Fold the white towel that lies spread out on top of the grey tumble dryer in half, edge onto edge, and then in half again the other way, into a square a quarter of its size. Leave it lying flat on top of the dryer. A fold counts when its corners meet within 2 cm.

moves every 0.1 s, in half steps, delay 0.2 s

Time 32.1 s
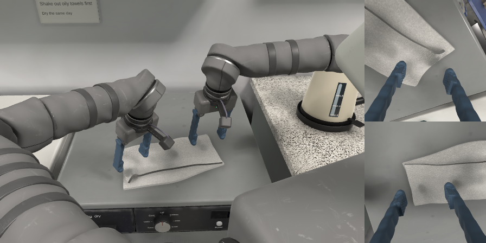C535 R518639430492597523405500468071e606567410 L466647417479595523427500431070e429571337

L500458500
L500474500
hold
hold
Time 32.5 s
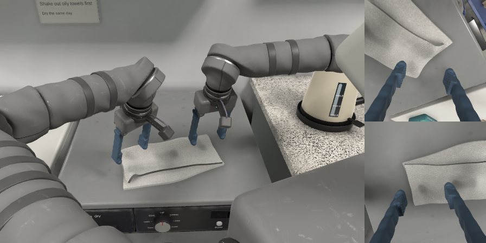C535 R518639430492597523405500468071e606567410 L466640417479595523427500431070e429567336

hold
L500502500500500500470
L500508496500506500500
L499518492500512500500
L499532488500522500500
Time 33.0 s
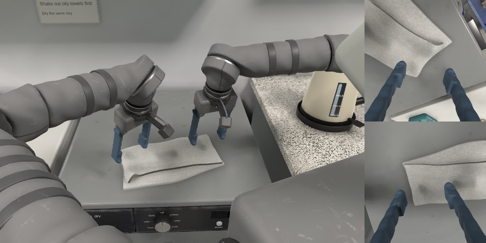C535 R518639430492597523405500468071e606567410 L465639417479595523427500431070e429566336

L501546484500528500500
L501558484500530500500
L501564484500528500500
L499560488500520500500
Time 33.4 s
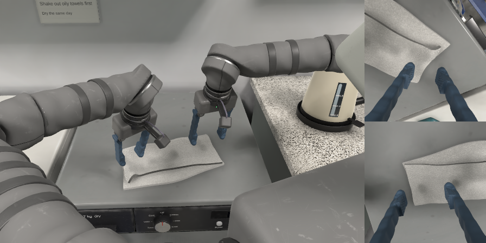C535 R518639430492597523405500468071e606567410 L465644415481595525420500440040e427568334

L499554492e495538490
L500544496
L500534498
L500524500
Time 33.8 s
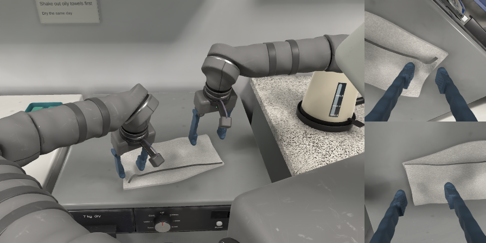C535 R518639430492597523405500468071e606567410 L465654413484595527414500449040e425573332

L500516500
hold
L500506500
hold
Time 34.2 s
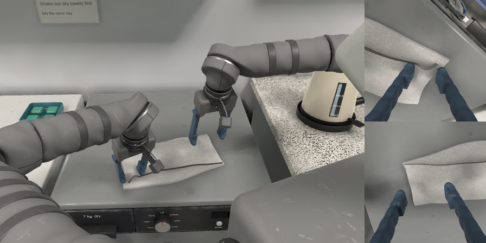C535 R518639430492597523405500468071e606567410 L465657413484595527414500449040e425577332

hold
L508504505500500500490
L517504511500500500490
L523504514500500500490
L523504514
L515504509498500500490
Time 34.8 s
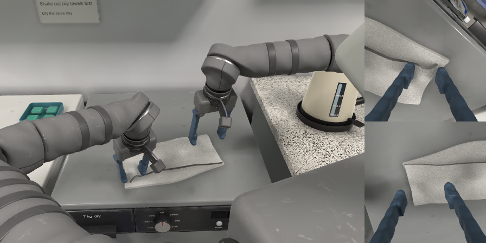C535 R518639430492597523405500468071e606567410 L467657414485595527414500449039e425577332

L508504505498500500490
L504504502500500500490
L502502500500500502490
L500502498500500502492
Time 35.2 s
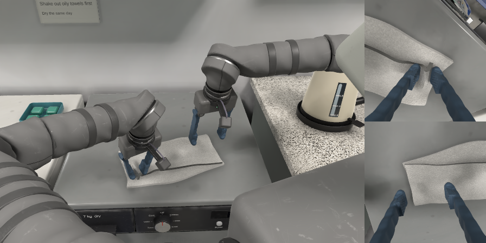C535 R518639430492597523405500468071e606567410 L469658415485595526414500449016e428577335

L500502500500500500495
L500502500500500500500
hold
hold
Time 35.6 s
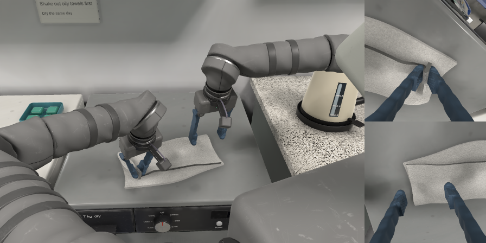C535 R518639430492597523405500468071e606567410 L469658415484595527414500449004e428577335

hold
L496492498496500502500
L494480497492500505500
L489464493489498509500
L487456491485498511500
L483458487483498514500
